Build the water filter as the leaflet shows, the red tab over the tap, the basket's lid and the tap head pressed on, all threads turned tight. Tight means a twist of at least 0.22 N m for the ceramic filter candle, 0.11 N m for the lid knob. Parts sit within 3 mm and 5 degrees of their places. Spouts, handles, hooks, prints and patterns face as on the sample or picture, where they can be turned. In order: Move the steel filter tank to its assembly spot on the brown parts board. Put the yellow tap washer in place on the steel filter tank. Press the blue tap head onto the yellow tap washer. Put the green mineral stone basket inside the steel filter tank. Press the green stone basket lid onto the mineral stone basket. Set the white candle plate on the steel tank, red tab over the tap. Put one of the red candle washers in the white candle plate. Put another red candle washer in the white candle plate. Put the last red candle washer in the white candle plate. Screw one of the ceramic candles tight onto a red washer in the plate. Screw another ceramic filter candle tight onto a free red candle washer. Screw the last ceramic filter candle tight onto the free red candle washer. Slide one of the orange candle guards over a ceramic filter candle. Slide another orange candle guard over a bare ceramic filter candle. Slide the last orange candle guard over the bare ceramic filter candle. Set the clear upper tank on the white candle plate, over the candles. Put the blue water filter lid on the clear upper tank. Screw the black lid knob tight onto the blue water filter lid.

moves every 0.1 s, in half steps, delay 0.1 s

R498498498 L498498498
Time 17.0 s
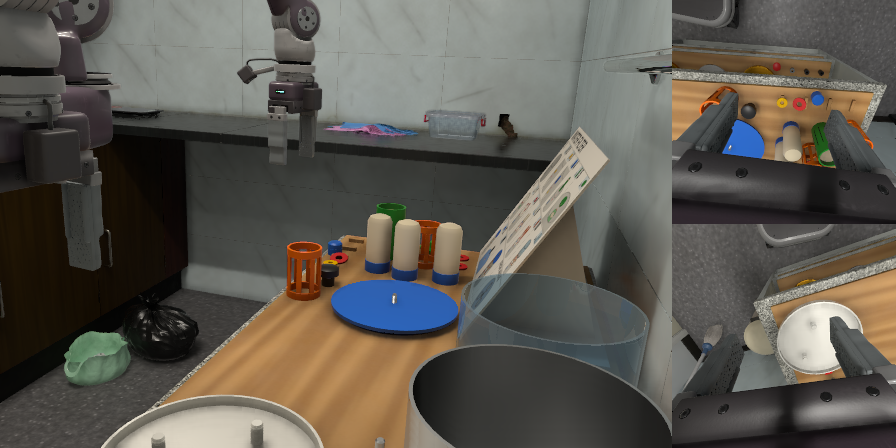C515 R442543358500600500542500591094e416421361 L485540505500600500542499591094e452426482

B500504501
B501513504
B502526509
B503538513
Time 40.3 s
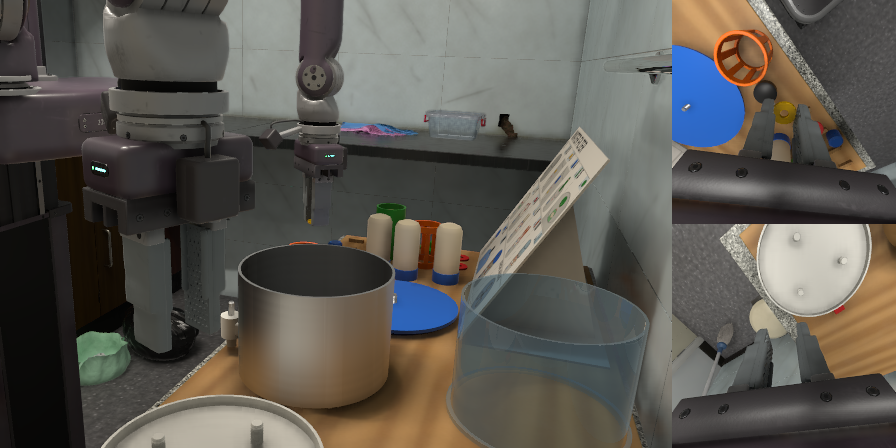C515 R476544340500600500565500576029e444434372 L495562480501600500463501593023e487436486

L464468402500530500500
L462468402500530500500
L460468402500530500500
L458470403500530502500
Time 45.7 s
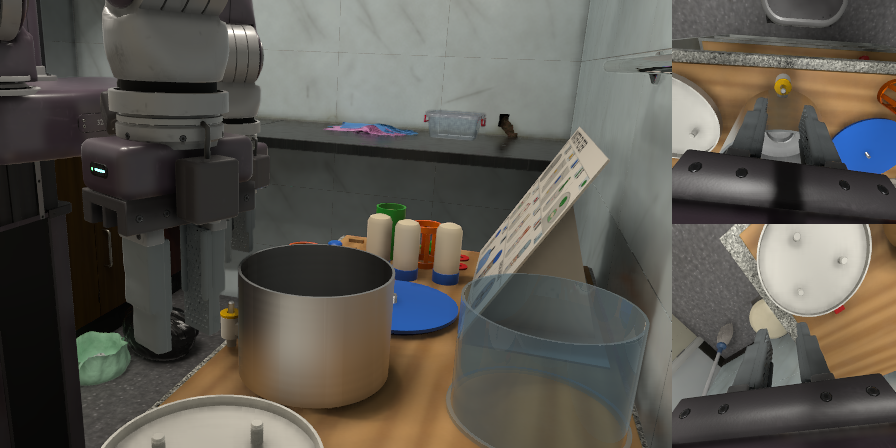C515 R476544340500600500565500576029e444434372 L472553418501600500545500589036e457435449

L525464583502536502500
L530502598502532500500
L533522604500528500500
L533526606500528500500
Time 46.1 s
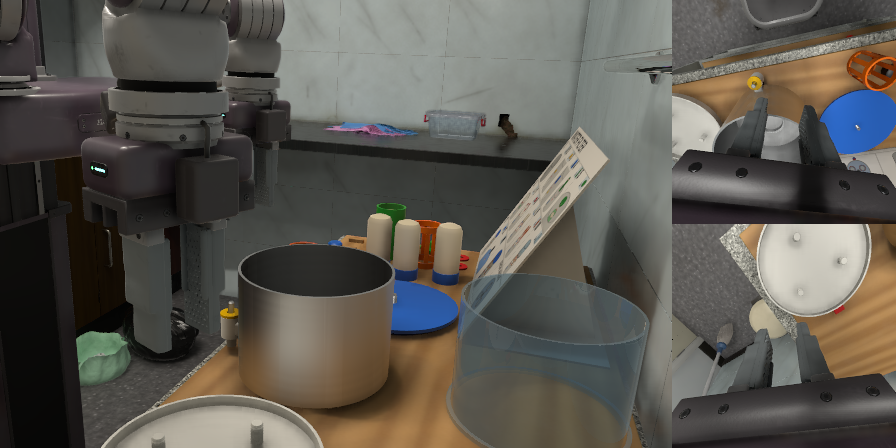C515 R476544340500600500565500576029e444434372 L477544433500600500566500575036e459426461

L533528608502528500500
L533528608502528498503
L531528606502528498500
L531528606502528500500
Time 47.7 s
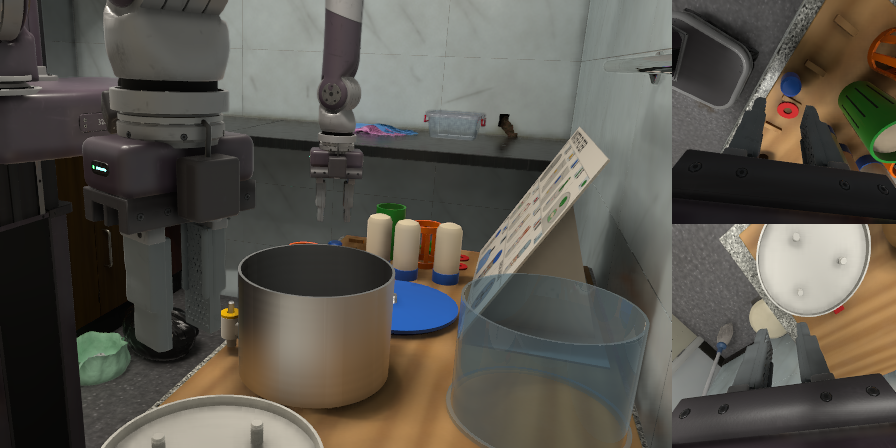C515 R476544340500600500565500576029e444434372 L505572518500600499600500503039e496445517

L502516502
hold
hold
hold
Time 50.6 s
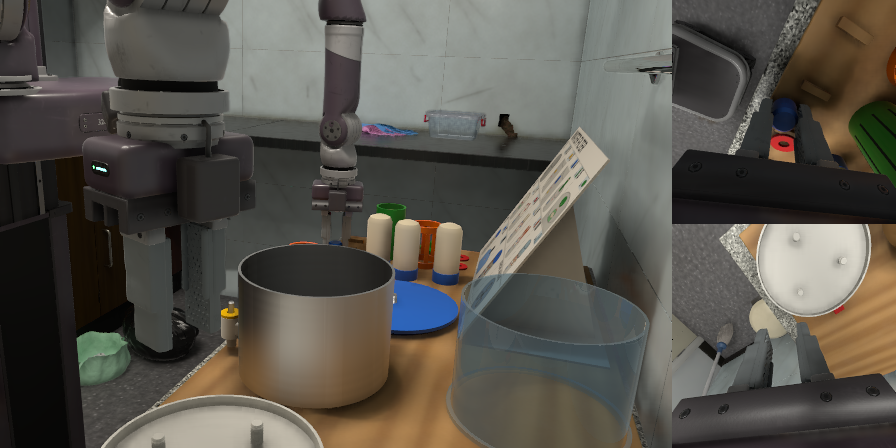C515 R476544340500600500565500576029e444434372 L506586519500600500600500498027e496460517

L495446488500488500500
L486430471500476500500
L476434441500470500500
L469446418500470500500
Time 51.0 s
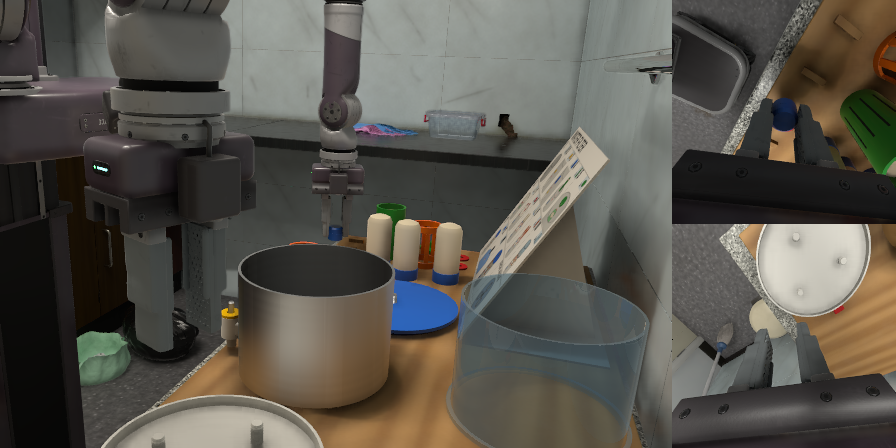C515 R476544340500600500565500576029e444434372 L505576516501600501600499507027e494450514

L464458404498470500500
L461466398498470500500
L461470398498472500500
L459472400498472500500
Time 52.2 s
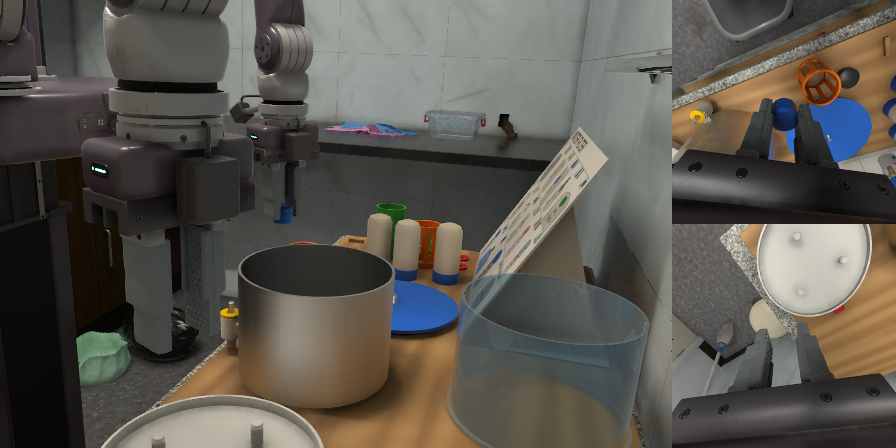C515 R476544340500600500565500576029e444434372 L484552453502600501575498566027e466429469

L465468398496470502500
L465472398496470500500
L464492402498466500500
L468516410498462500500
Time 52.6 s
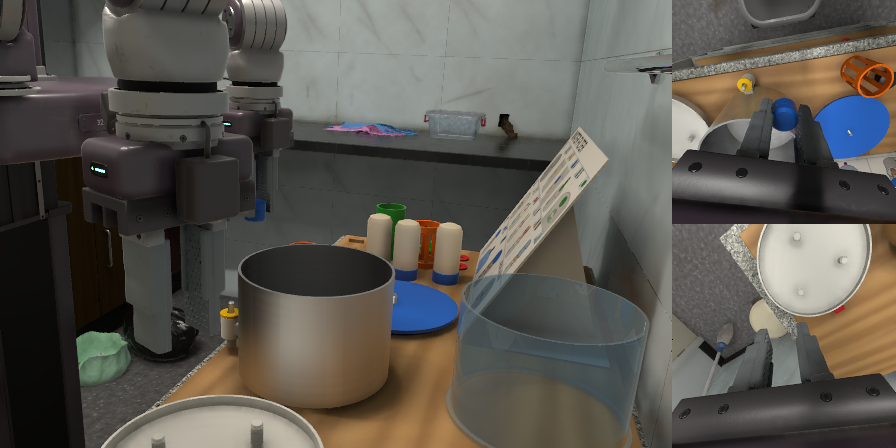C515 R476544340500600500565500576029e444434372 L476546431501600500559499581027e457428461

L478548439498464502500
L490572473498470502500
L496566494496480500500
L498542502496488498500
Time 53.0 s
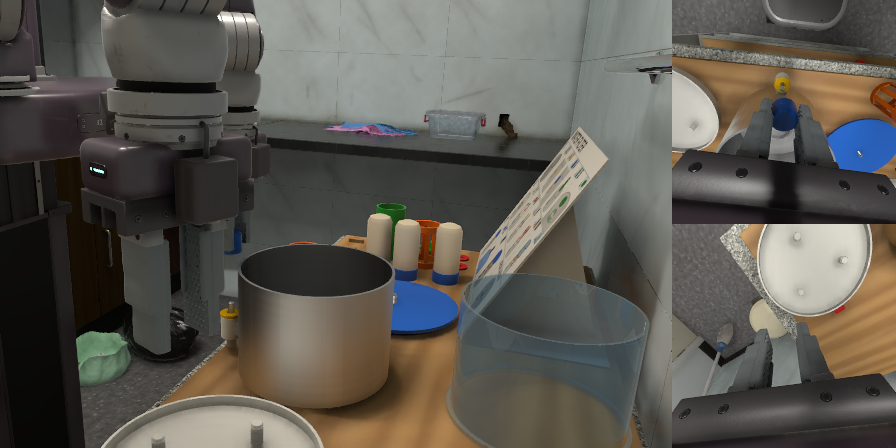C515 R476544340501600500565500576029e444434372 L472555418500600501537499593027e456438450

L498518502
hold
hold
hold
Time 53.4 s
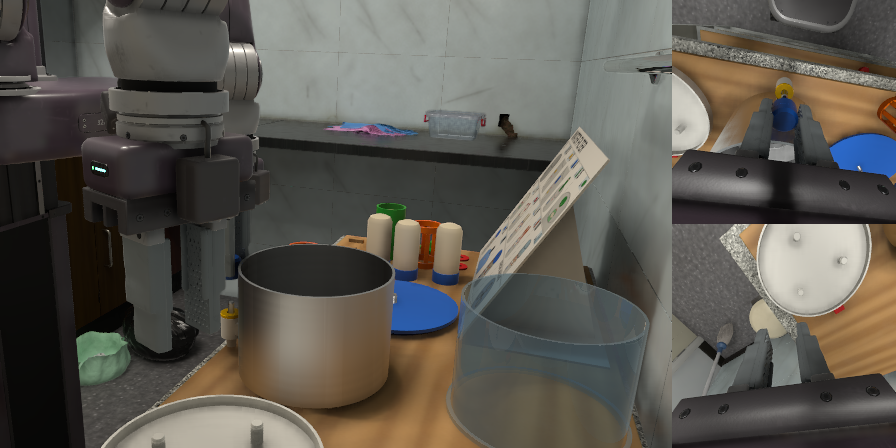C515 R476544340500600500565500576029e444434372 L471561418501600499531500595027e457442448

hold
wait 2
L500498504
hold
hold
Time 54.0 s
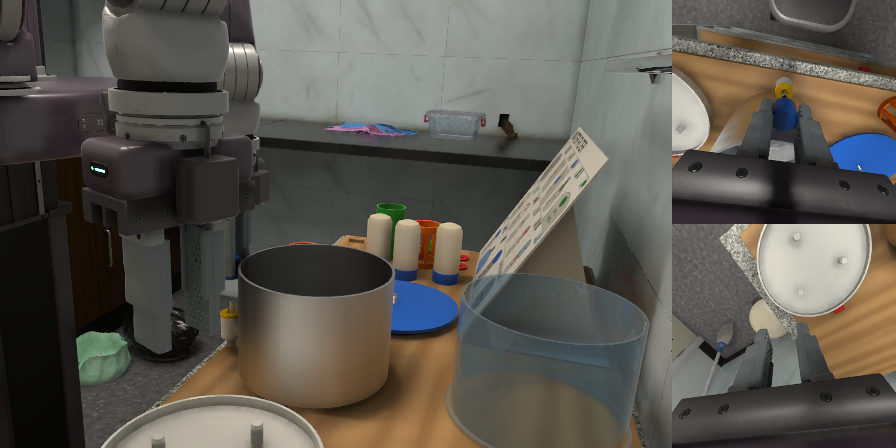C515 R476544340500600500565500576029e444434372 L472561418501600499532500595027e457442448

hold
L498510502
L498520502
L498528502500500500500
L498530502
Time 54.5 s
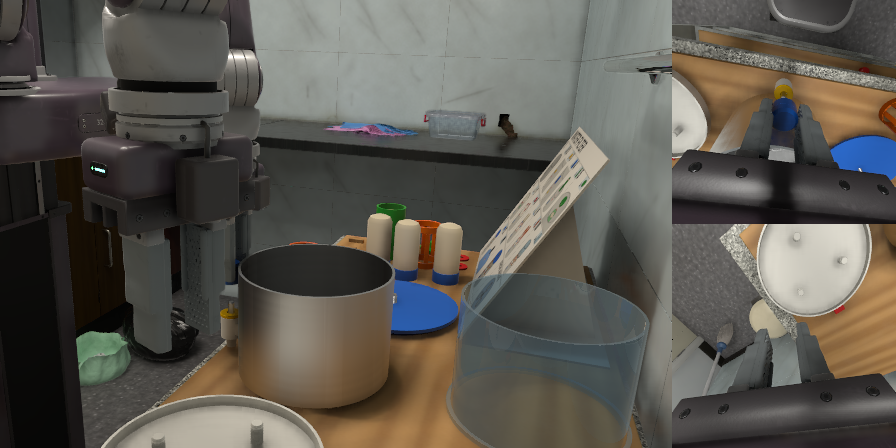C515 R476544340500600500565500576029e444434372 L472563418501600499532500595027e458444447

L498524502
L498516502
L498510502
L498510502
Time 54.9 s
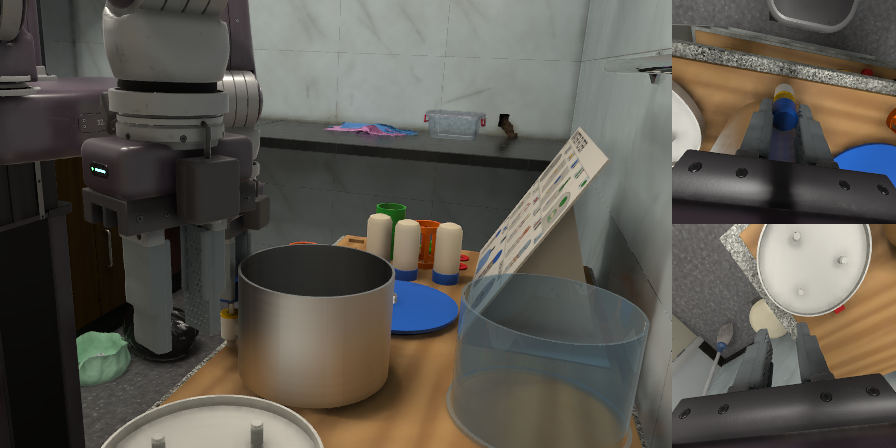C515 R476544340500600500565500576029e444434372 L472569418501600500532500595027e459448445

L500514504
L500522502
L498526502
L498520502
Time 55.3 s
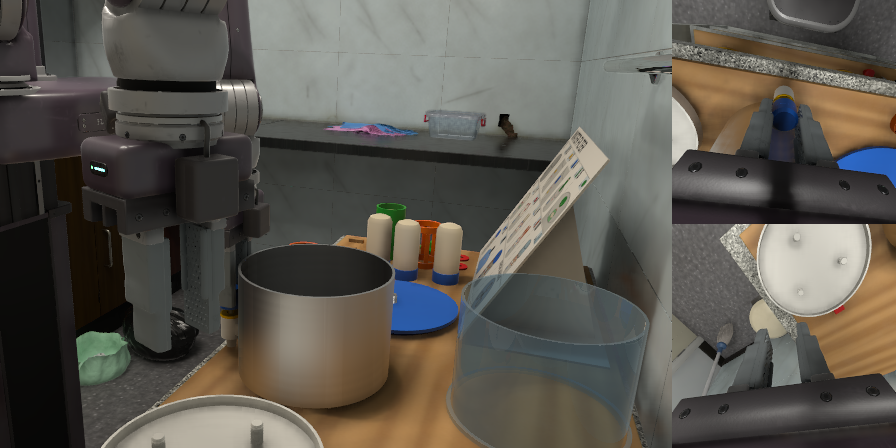C515 R476544340501600500565500576029e444434372 L472571418501600499532500595027e459451444

L498520502
hold
hold
L498508502
L498504502
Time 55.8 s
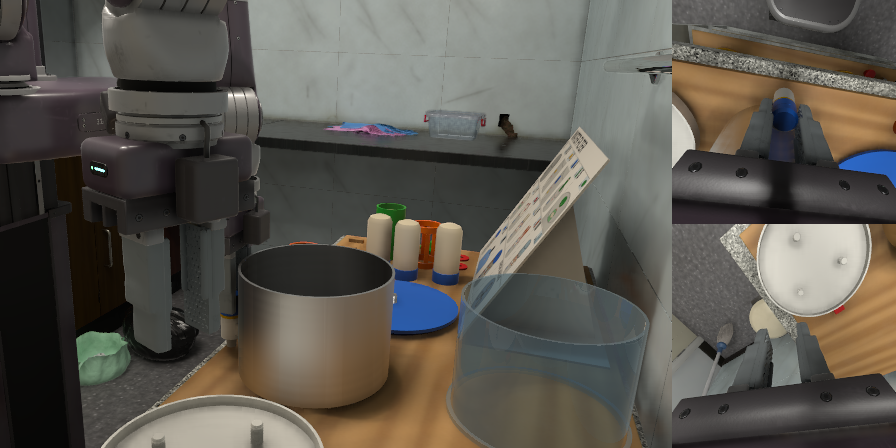C515 R476544340501600500565500576029e444434372 L472573418501600500532500595027e459452443

L498500502
L498496502
hold
hold
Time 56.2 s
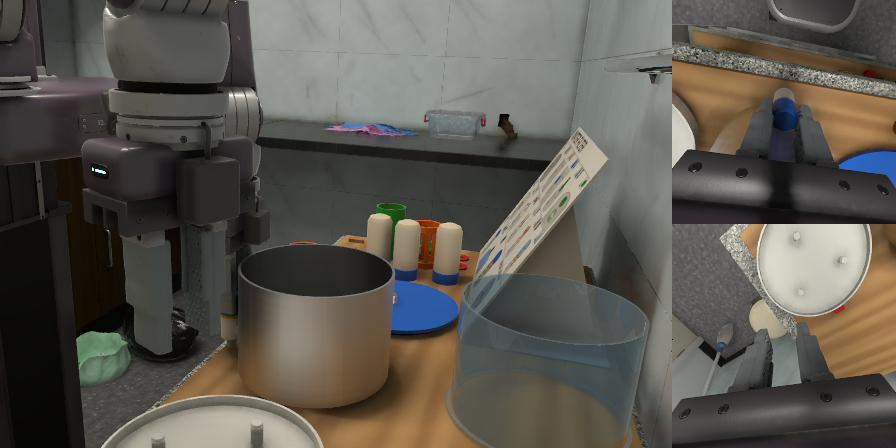C515 R476544340500600500565500576029e444434372 L472573418501600500532500595027e459452443

L498496502500500500512
hold
hold
hold
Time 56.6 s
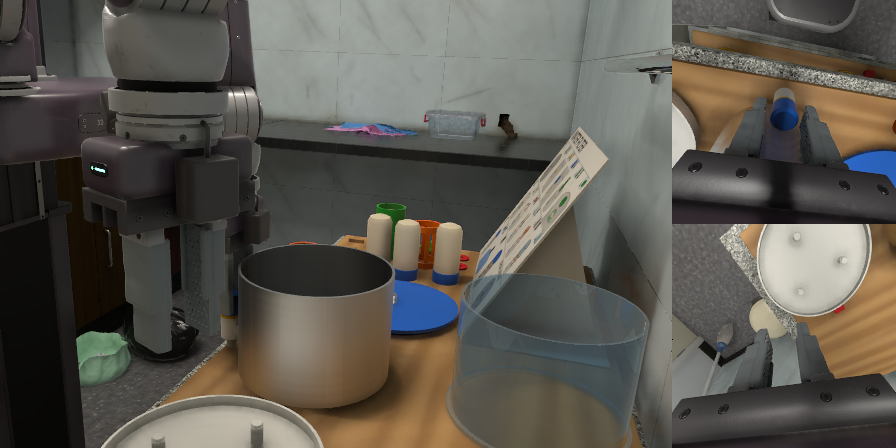C515 R476544340501600500565500576029e444434372 L472572418501600500532500595039e459451443

L498498502
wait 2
L498486504
L498468504
L500442502500504500500
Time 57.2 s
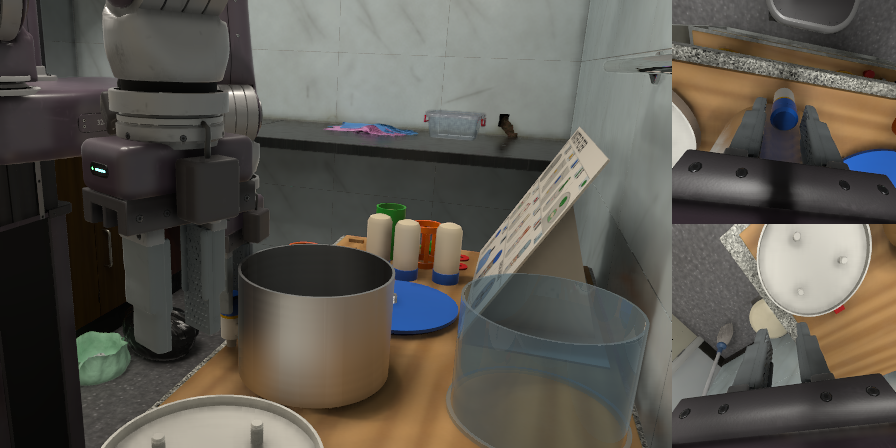C515 R476544340500600500565500576029e444434372 L471571418500600500532500595039e459450444

L500420502500508500505
L505404512500512500500
L514404527500514500503
L530428554500516500500
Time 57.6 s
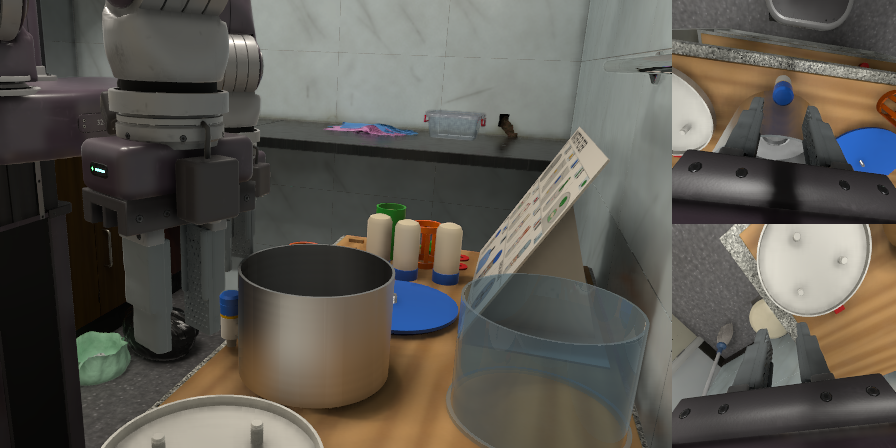C515 R476544340500600500565500576029e444434372 L472558418501600499535500594044e457438450

L545458579502516500500
L554484593502516500500
L557498599502514500505
L555504601502514500500
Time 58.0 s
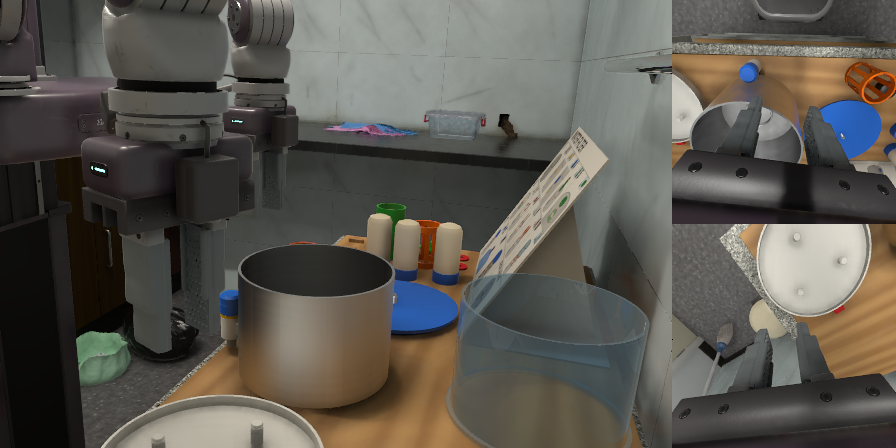C515 R476544340500600500565500576029e444434372 L481545433501600499547501588047e460428463

L555504599502514500500
L555502599502514500500
L557504601502512500505
L557504601502512498500
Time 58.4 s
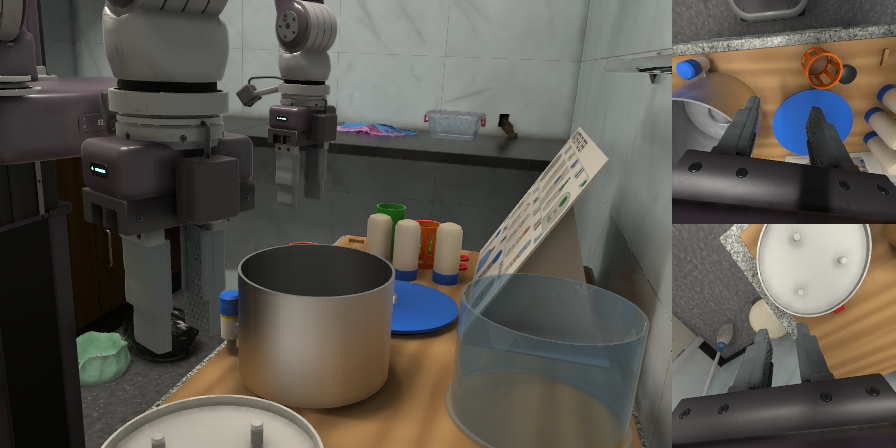C515 R476544340501600500565500576029e444434372 L493546454500600499556501583052e469427474

L557504601502514498503
L557504599502514498500
L557504599502514498500
L557504601502514498500
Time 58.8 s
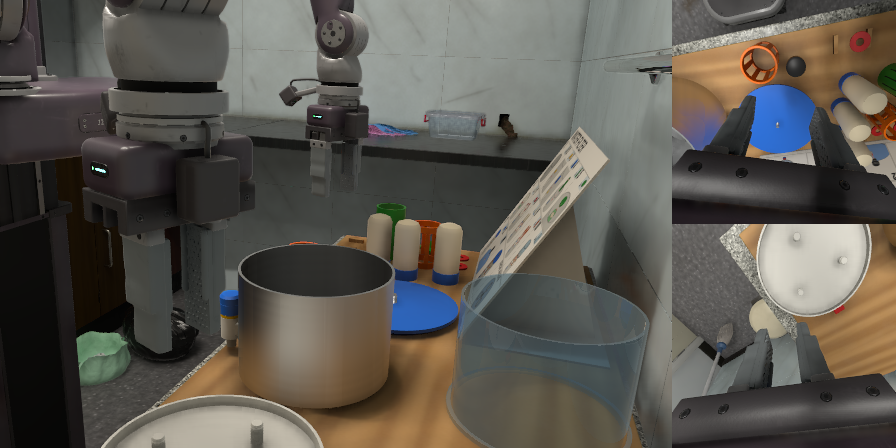C515 R476544340501600500565500576029e444434372 L505547474500600499564500577060e477427486

L557504601502514500505
L557504599502514500500
L557504599502512498500
L557504601502512498500
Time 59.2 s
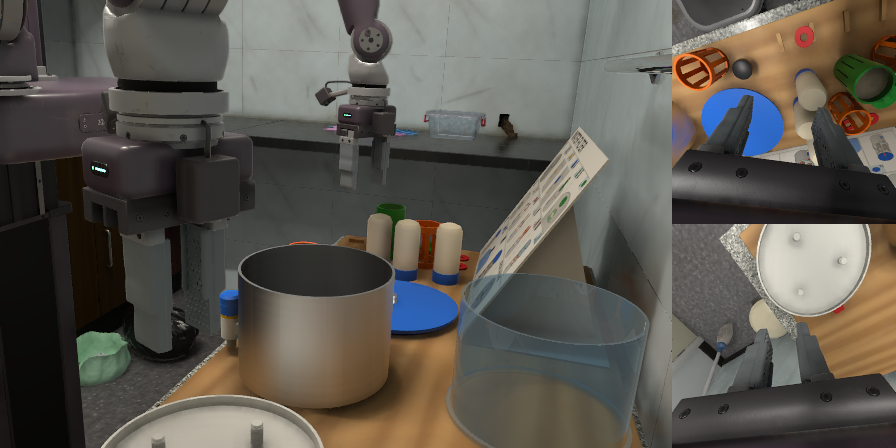C515 R476544340501600500565500576029e444434372 L517548495500600499572501570065e484430499

L554506597502512498506
L548522585502514500500
L538536568502514500500
L521538539502510498500
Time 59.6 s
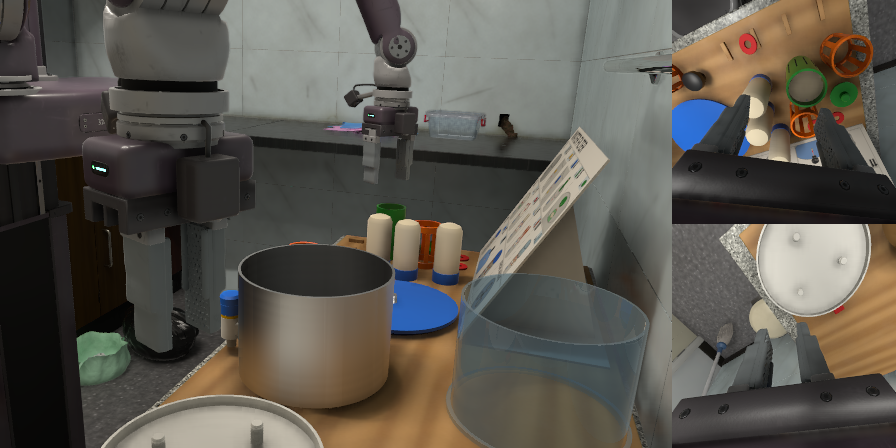C515 R476544340501600500565500576029e444434372 L528550513500600499577500564071e490436511

L507530514502506498500
L500516502
L498504500
hold
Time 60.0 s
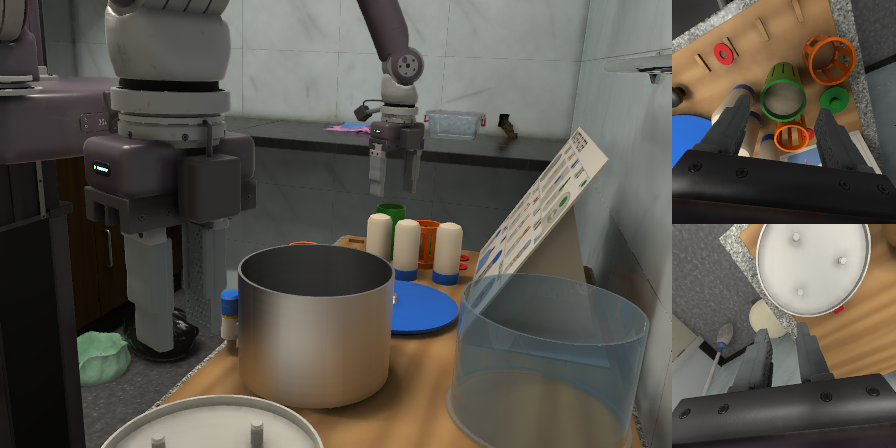C515 R476544340500600500565500576029e444434372 L532557519500600500581500558071e493442514

hold
hold
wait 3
L496500500
hold
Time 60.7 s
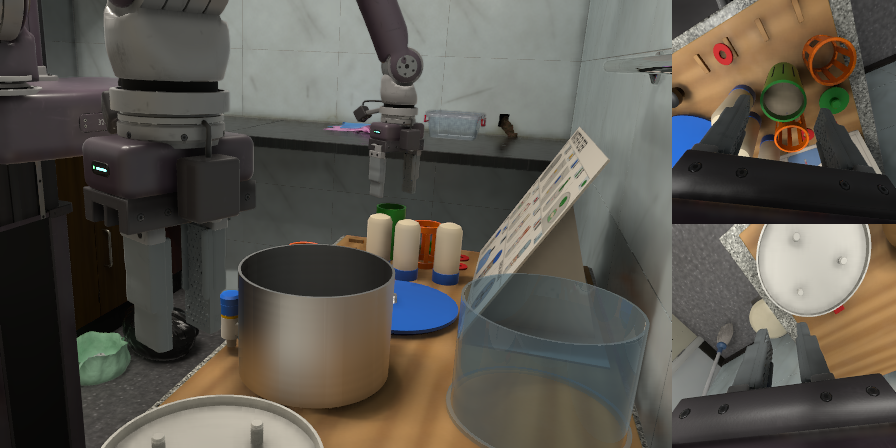C515 R476544340500600500565500576029e444434372 L532557519500600500581500559071e493442514

L498498500
hold
L500504500
L498516500
L498532500
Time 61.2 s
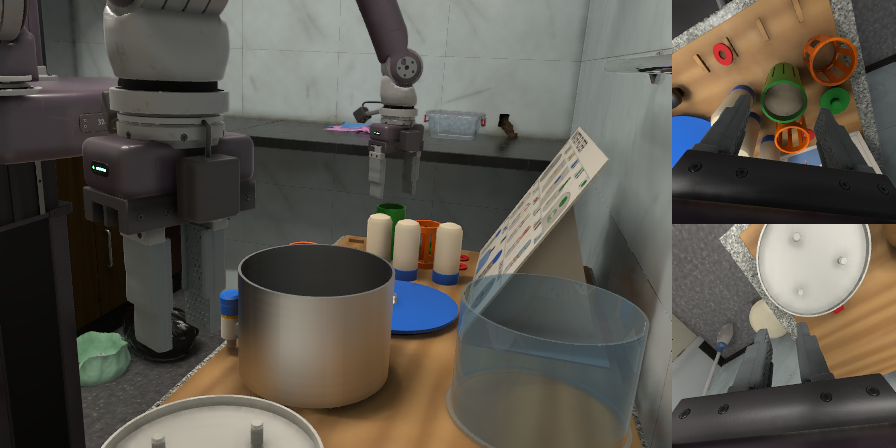C515 R476544340500600500565500576029e444434372 L532558519500600500581500559071e494442514

L498550500500502498500
L498552502
L498540502
L498522500
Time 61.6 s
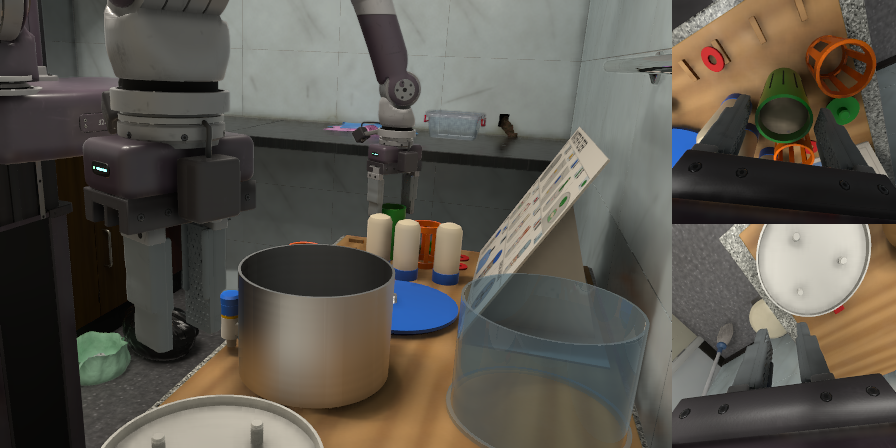C515 R476544340500600500565500576029e444434372 L532568519501600500582499558071e497449514

hold
hold
hold
L498498500500500500481
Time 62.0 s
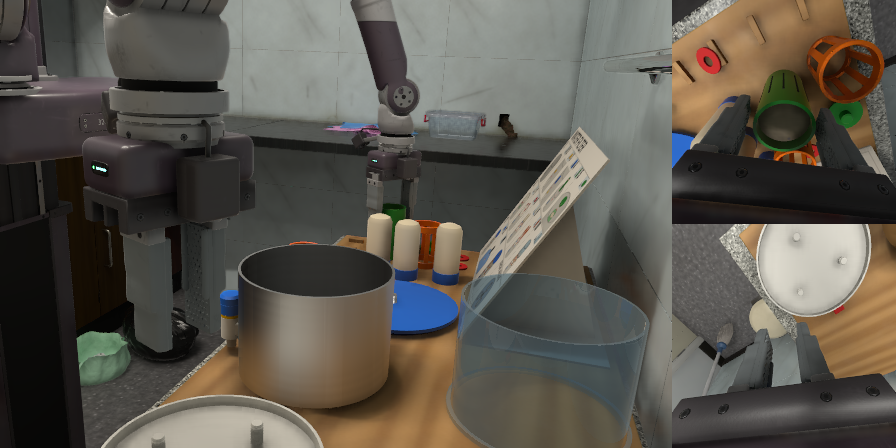C515 R476544340500600500565500576029e444434372 L532570519501600500582499558071e498451515

hold
hold
hold
hold
L498500502500500500495
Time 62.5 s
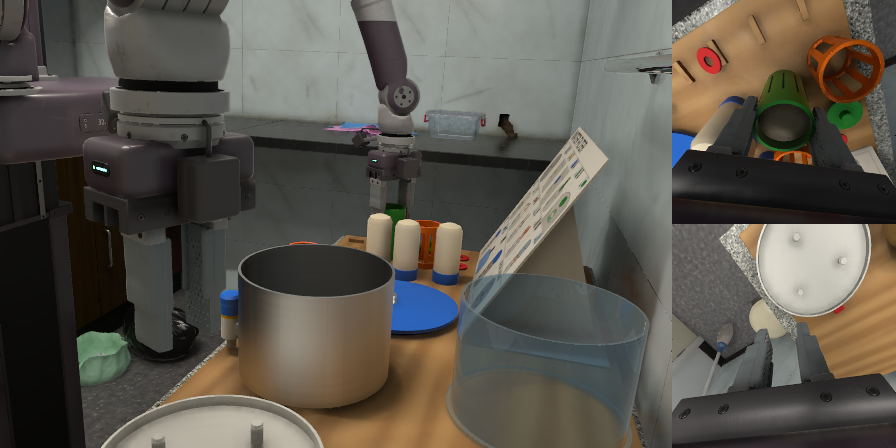C515 R476544340500600500565500576029e444434372 L532570519501600500582499558056e498451514

hold
hold
hold
L498486500
